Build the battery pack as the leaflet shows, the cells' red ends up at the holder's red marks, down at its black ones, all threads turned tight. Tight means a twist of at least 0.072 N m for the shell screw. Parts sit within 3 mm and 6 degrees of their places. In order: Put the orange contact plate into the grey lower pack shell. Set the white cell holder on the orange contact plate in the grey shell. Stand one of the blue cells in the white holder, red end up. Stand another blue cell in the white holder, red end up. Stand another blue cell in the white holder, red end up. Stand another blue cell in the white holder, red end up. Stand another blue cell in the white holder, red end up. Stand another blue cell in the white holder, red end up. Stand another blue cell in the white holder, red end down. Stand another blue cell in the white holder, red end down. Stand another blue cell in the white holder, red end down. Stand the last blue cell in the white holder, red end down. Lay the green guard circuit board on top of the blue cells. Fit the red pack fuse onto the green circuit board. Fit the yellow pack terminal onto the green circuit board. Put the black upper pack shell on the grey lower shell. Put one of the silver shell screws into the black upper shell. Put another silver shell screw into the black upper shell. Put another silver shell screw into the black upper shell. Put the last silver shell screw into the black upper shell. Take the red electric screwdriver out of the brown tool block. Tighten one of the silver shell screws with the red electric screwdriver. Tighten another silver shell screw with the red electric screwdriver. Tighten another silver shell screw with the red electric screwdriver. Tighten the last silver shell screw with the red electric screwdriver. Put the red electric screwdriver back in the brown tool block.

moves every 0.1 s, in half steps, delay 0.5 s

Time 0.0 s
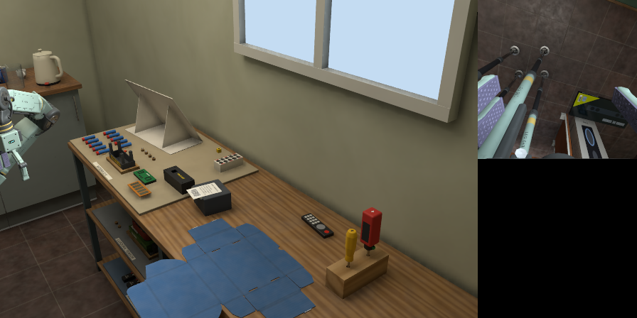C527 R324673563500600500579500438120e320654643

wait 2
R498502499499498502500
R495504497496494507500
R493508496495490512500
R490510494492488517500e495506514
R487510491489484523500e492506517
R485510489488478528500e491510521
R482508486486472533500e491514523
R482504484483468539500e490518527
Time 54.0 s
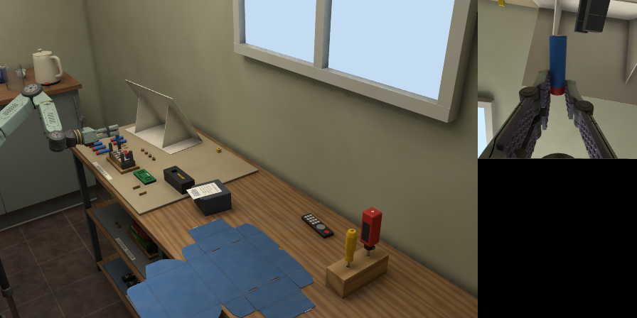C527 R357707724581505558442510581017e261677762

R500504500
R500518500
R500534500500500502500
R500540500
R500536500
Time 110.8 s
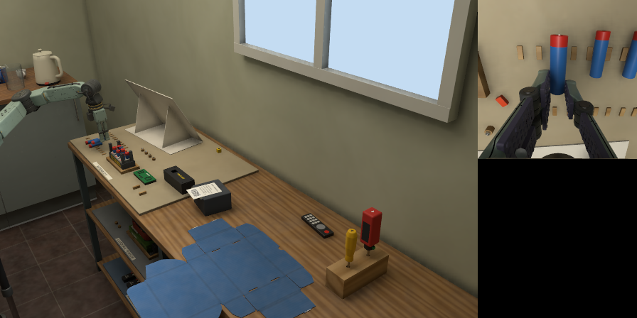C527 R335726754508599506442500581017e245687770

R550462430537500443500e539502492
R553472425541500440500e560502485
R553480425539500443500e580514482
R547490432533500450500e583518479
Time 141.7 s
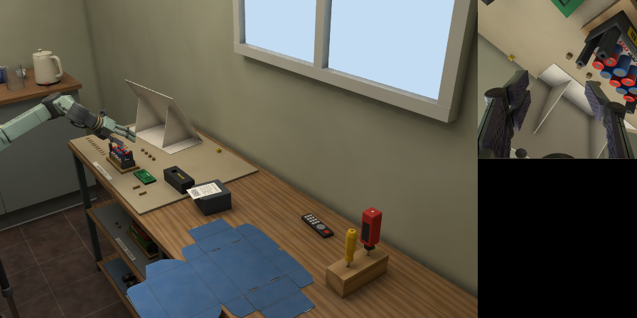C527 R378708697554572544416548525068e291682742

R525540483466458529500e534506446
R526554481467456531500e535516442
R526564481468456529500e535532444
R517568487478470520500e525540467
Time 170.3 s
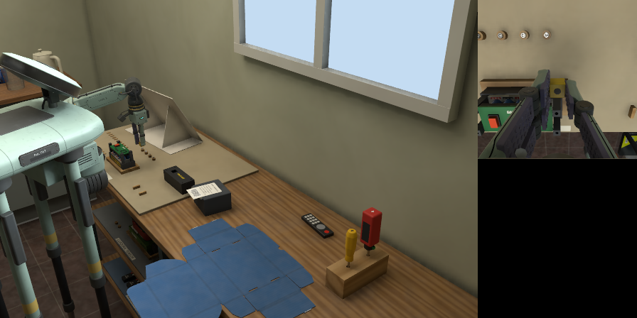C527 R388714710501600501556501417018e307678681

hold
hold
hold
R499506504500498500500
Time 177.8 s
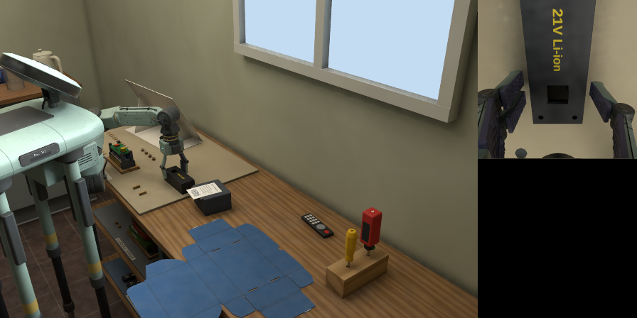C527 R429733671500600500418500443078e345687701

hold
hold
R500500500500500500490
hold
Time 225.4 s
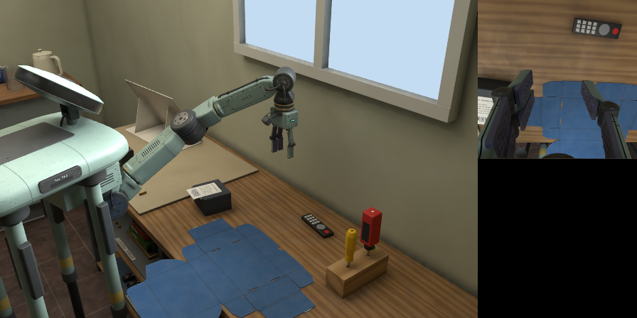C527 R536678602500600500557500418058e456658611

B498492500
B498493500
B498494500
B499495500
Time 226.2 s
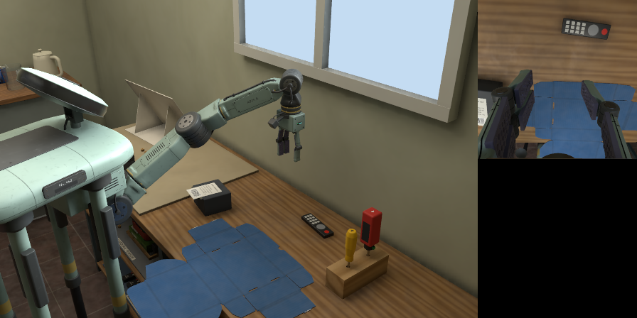C527 R540678596500600500557500418058e460658604

hold
hold
B500499500
hold
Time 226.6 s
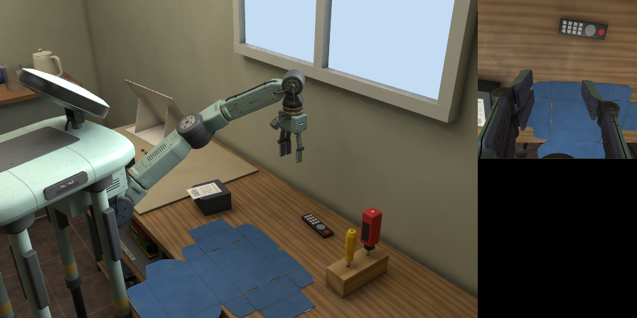C527 R542678595500600500557500418058e462658603

B500498500
B499498500
B499497500
B499497500
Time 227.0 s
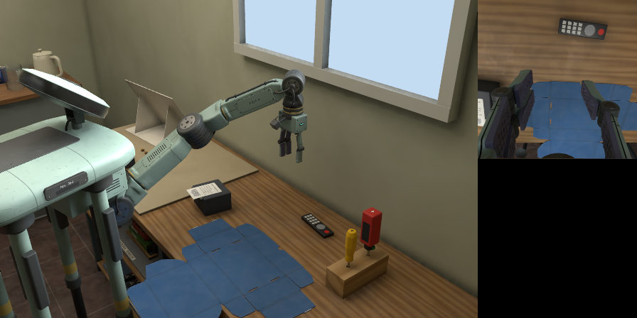C527 R542678594500600500557500418058e462658603

B500497500
B499497500
B499497500
B499497500
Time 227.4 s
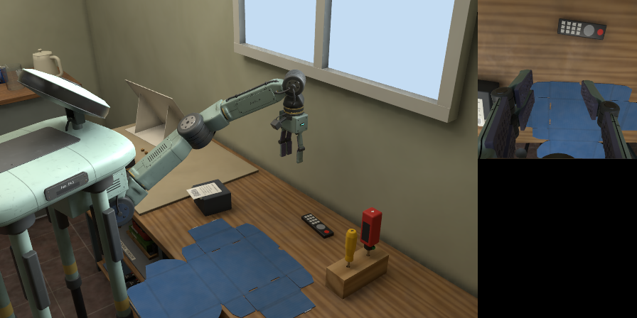C527 R542678594500600500557500418058e462658602

B499496500
B499496500
B499495500
B499495500
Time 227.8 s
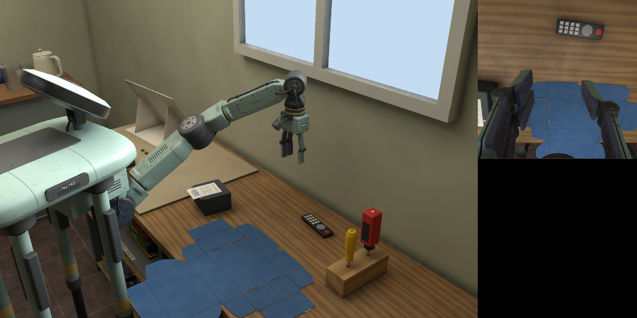C527 R543678593500600500557500418058e463658601

B499495500
B498495500
B498495500
B498495500
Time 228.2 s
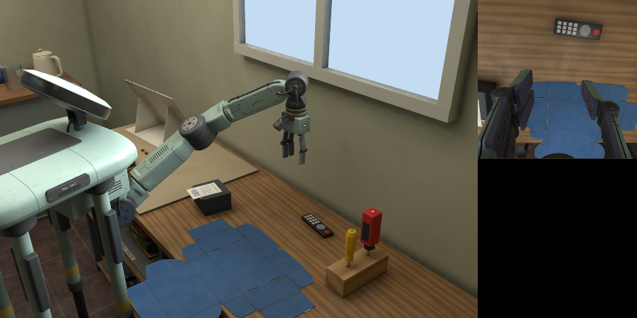C527 R544678592500600500557500418058e464658600

B499495500
B499494500
B499494500
B499494500
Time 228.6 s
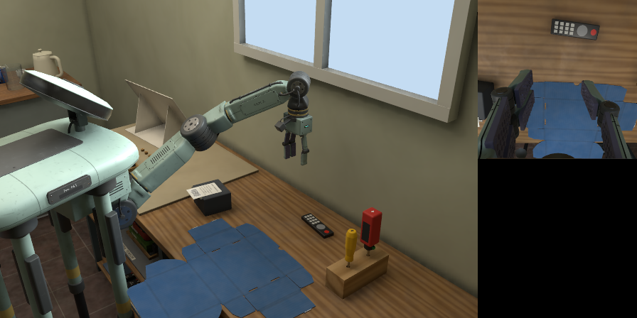C527 R545678590500600500557500418058e465658598

B499495500
B498495500
B498495500
B498494500
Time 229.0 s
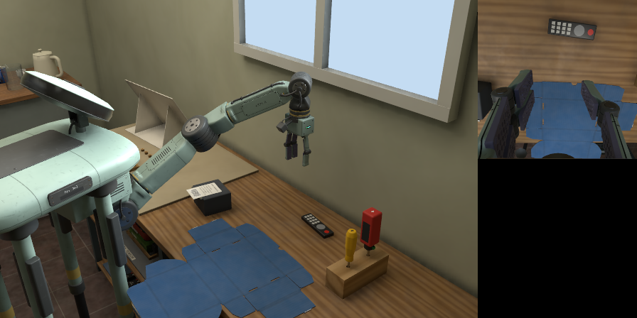C527 R547678588500600500557500418058e466658596

B499494500
B499495500
B499495500
B499495500
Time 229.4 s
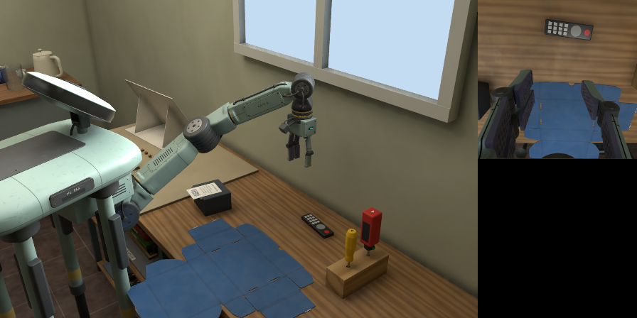C527 R548678586500600500557500418058e468658594

B499495500
B499496500
B499496500
B499497500
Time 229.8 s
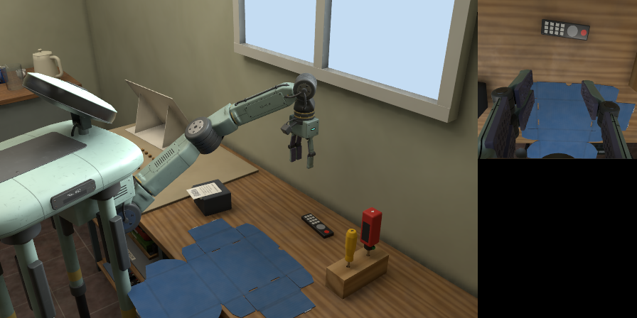C527 R550678584500600500557500418058e469658592

B499497500
B499497500
B499497500
B499497500
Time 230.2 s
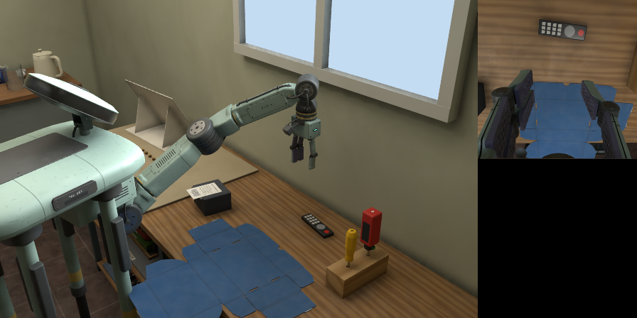C527 R551678583500600500557500418058e471658591

B499497500
hold
B500499500
B500499500
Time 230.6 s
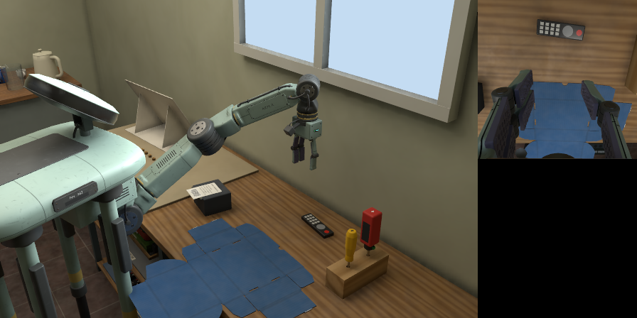C527 R551678582500600500557500418058e471658590

hold
hold
hold
B500499500
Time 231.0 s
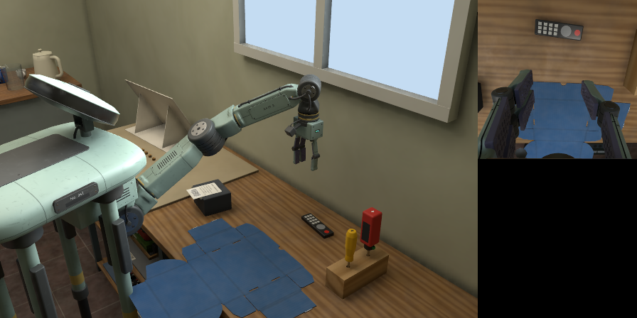C527 R552678580500600500557500418058e472658589

B499498500
B499496500
B499495500
B499495500
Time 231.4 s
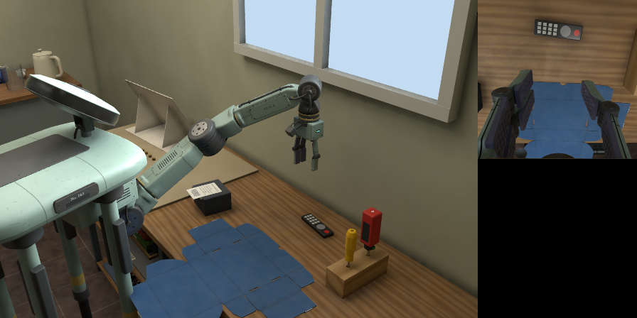C527 R552678580500600500557500418058e472658589

B498494500
B498493500
B498492500
B498492500
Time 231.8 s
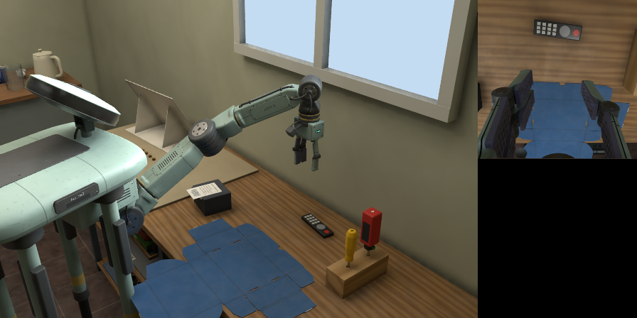C527 R553678580500600500557500418058e473658588

B498491500
B497490500
B497489500
B497489500
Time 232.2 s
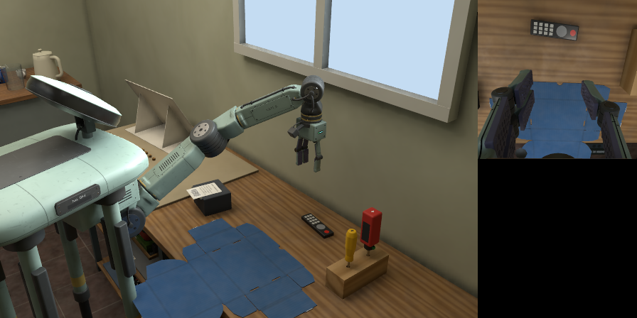C527 R554678578500600500557500418058e474658586

B497490500
B497490500
B498490500
B498489500
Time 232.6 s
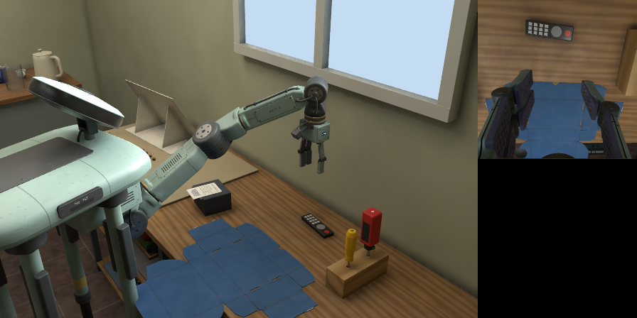C527 R557678575500600500557500418058e477658583

B497489500
B497489500
B497491500
B498491500
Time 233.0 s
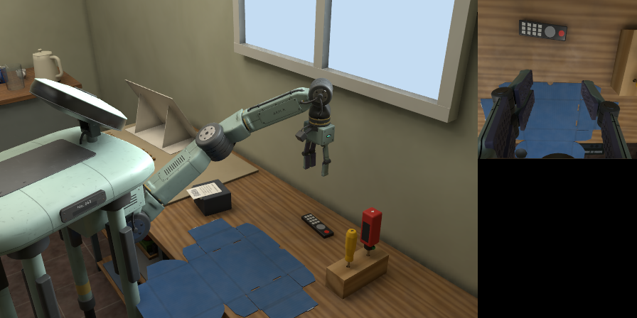C527 R559678571500600500557500418058e479658579

B498492501
B498493501
B498494500
B499494499
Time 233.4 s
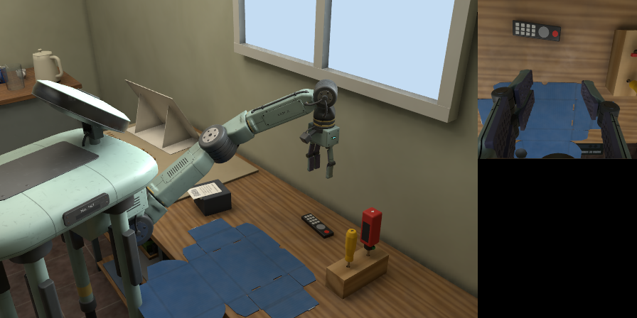C527 R562678567500600500557500418058e482658575

B499495500
B499496500
hold
hold
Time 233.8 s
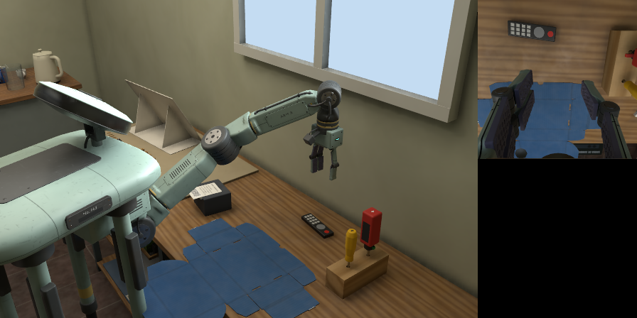C527 R564678565500600500557500418058e484658573

B499498500
B498493500
B496486500
B495478500
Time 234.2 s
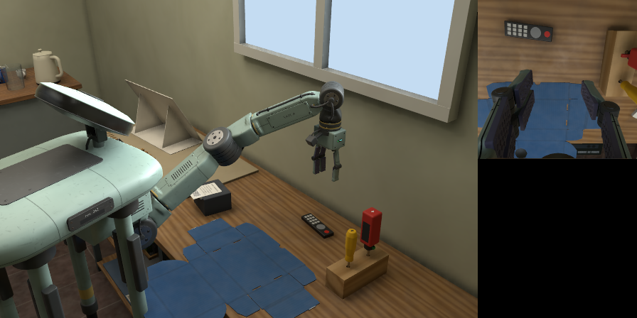C527 R566678563500600500557500418058e485658571

B493471500
B491466500
B490462500
B489460500
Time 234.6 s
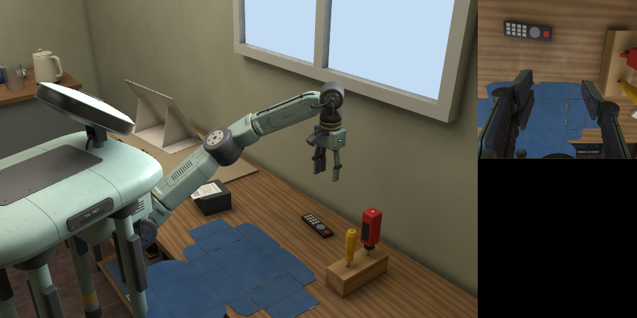C527 R566678562500600500557500418058e486658570

B490460500
B490460500
B490463500
B491468500
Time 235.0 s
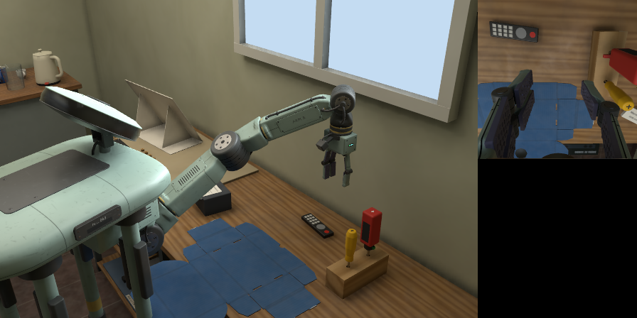C527 R573678553500600500557500418058e493658561

B493473500
B495481500
B497489500
hold
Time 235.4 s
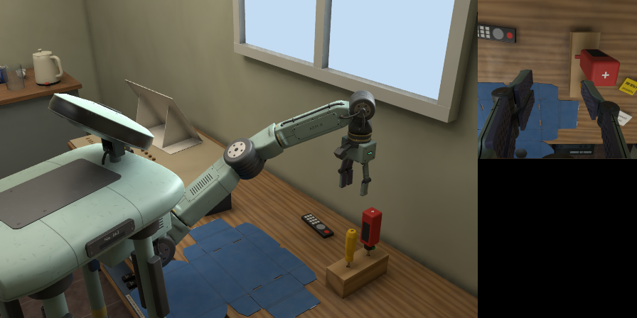C527 R583678539500600500557500418058e503658547

hold
hold
hold
hold
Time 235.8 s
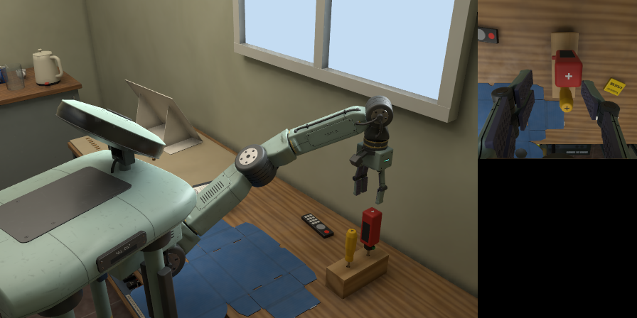C527 R591678529500600500557500418058e510658537

R506520490500494500500
R510544483500490500500
R509566485
R503576495
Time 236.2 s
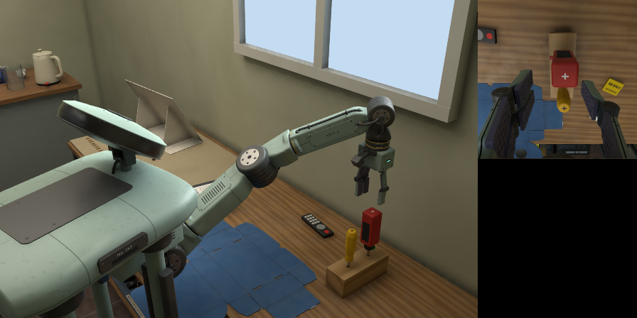C527 R591678529500600500557500418058e511658537

R500582500e488524550
R500582500e490524542
R500580500e493526537
R500574500e496528532
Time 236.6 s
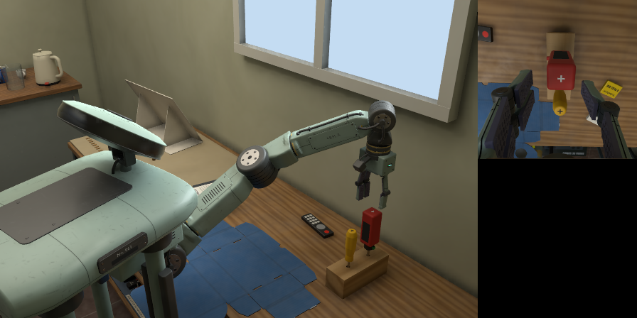C527 R592682527500600500559500420058e511660538

R500554502e498520523
R500538500
R500520500
hold
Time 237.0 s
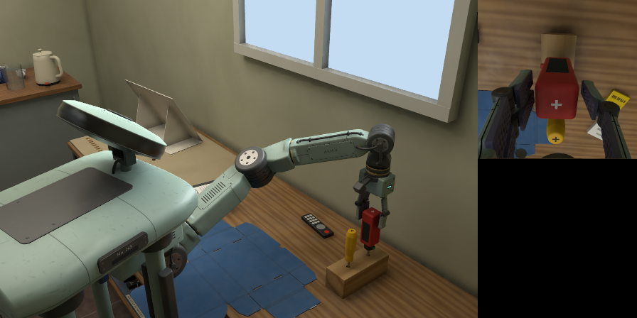C527 R593698526500600501560500420058e509665548

hold
R500498500500500500474
hold
hold
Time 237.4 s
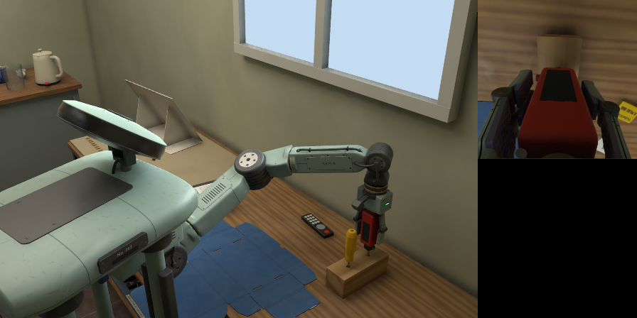C527 R592711526500600500560500420058e508669553

hold
hold
hold
hold
